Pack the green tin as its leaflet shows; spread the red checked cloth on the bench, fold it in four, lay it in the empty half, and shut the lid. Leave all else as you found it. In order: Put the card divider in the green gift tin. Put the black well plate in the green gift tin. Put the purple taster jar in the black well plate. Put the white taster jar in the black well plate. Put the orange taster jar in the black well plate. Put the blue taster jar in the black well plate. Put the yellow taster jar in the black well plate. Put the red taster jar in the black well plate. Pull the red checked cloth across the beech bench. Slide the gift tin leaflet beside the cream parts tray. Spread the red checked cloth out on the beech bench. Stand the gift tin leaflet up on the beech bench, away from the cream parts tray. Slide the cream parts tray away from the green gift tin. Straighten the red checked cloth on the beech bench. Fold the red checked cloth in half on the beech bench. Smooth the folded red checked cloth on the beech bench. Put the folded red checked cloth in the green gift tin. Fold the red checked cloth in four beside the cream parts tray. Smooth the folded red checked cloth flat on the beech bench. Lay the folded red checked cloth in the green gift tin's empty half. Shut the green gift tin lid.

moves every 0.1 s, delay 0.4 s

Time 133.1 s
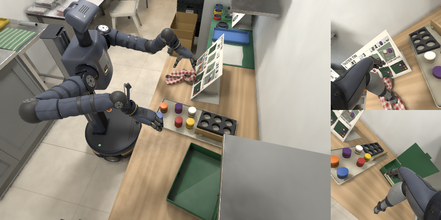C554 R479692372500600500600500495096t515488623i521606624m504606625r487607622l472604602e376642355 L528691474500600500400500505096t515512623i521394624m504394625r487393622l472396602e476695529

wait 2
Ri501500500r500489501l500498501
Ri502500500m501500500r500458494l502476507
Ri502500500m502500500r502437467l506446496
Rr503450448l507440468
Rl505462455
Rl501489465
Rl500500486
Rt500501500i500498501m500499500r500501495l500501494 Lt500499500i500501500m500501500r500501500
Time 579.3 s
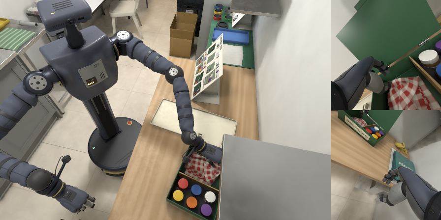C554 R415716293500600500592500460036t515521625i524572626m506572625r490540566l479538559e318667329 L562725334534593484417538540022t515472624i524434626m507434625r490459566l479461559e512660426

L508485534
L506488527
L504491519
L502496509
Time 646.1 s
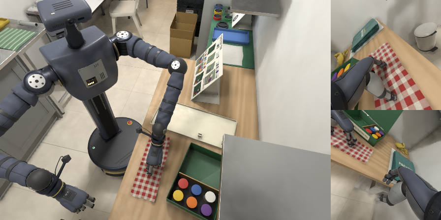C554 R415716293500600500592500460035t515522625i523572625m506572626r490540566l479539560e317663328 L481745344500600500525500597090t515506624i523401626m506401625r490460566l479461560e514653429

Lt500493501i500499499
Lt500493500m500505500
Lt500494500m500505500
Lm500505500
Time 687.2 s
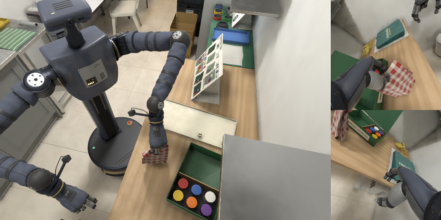C554 R415716293500600500592500460060t515509624i523584625m506584626r490540566l479539560e317660328 L488702346500600499490501599000t519454620i525439625m506442624r490457556l478458551e516625440

L511496506500483499500
L511495506500484499500
L510495506500484500500
L510496506500483500500
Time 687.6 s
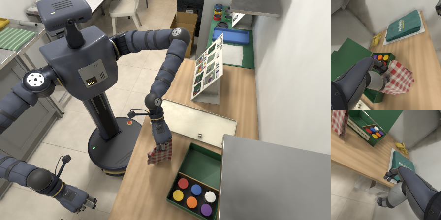C554 R415716293500600500592500460060t515509624i523584625m506584626r490540566l479539560e317660328 L492700349501600498465502594000t519454620i525439625m506442624r490457556l478458551e515622441

L510496506500483499500
L511496506500483499500e496494496
L511495506499483500500e496494497
L511495506499483500500e496495497
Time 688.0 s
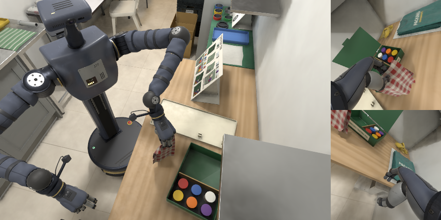C554 R415716293500600500592500460060t515509624i523584625m506584626r490540566l479539560e317660328 L497698351502600498443502582000t519454620i525439625m506442624r490457556l478458551e515621441

L511496506500484499500
L510496505501485499500
L508497504500488500500
L506498503500491500500
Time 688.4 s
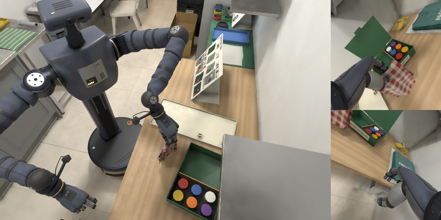C554 R415716293500600500592500460060t515509624i523584625m506584626r490540566l479539560e317660328 L502696354502600498424503565000t519454620i525439625m506442624r490457556l478458551e514619440

L503499503500495500500
hold
hold
hold
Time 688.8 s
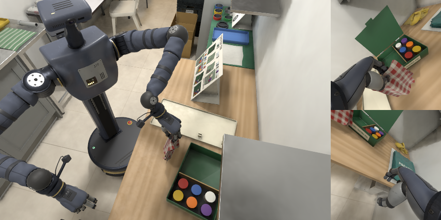C554 R415716293500600500592500460060t515509624i523584625m506584626r490540566l479539560e317660328 L506695356503600498412504547000t519454620i525439625m506442624r490457556l478458551e512618438

hold
hold
L500500500
hold
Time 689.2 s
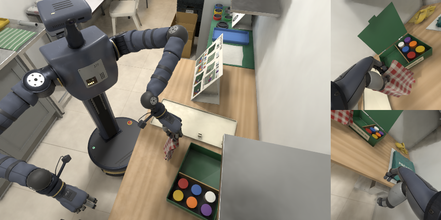C554 R415716293500600500592500460060t515509624i523584625m506584626r490540566l479539560e317660328 L506695357503600498410504543000t519454620i525439625m506442624r490457556l478458551e512618438

hold
hold
hold
hold
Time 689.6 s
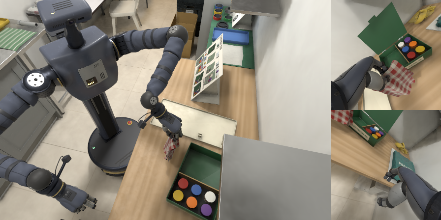C554 R415716293500600500592500460060t515509624i523584625m506584626r490540566l479539560e317660328 L506695357503600498410504544000t519454620i525439625m506442624r490457556l478458551e512618438

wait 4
L510503496
L520507491500500499500
L529512488499500498500e502509496
L533513486499500498500
L535514485499500498500
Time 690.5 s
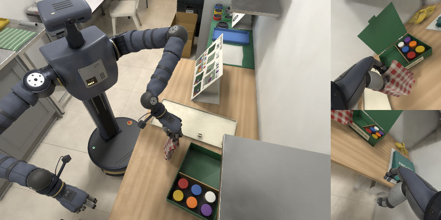C554 R415716293500600500592500460060t515509624i523584625m506584626r490540566l479539560e317660328 L506695357503600498410504544000t519454620i525439625m506442624r490457556l478458551e512618438

L534515485498500498500
L532517486498500497500
L531518487e499515490
L528520487498500498500
